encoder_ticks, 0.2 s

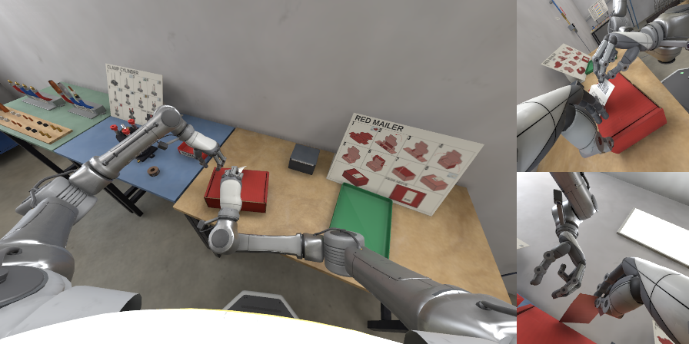R joints 37 3 -85 84 -68 -93 98, 535 142 160, 92 0 -40, 40 0 92, 0, tips 18 45 133, 26 56 135, 6 56 134, -11 47 60. L joints 36 51 -28 103 92 -80 -49, 592 246 130, 0 -2 -100, 1 100 -2, 34, tips 14 -26 134, 26 -76 135, 7 -76 135, -11 -44 72. Torso joints 776. Base. Head 6 50. Camera 132 11 670, 64 7 -77, 11 -99 0
2465,2086,1078,3002,1279,991,3161,0,18,45,133,26,56,135,6,56,134,-11,47,60,2454,2627,1724,3220,3094,1133,1491,34,14,-26,134,26,-76,135,7,-76,135,-11,-44,72,776,0,0,2048,2117,2616

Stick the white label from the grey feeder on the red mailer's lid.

2442,2095,1063,2998,1261,986,3179,1,15,50,132,25,53,134,6,54,133,-11,47,60,2460,2617,1716,3227,3083,1137,1507,34,14,-26,134,26,-76,136,7,-76,135,-11,-43,72,776,0,0,2048,2117,2616
